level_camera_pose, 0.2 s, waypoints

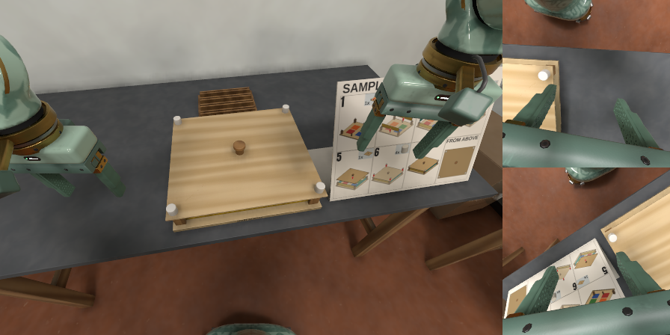R 229 254 243, 0 100 1, -98 -1 18, 80. L -271 309 197, 1 100 0, -100 1 1, 80. Base. Head 0 52. Camera 517, 0 79 62, 100 0 0
R557563311500600501402499518080 L432577299501600500400501501080 B500500500 E500500

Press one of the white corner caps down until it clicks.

done
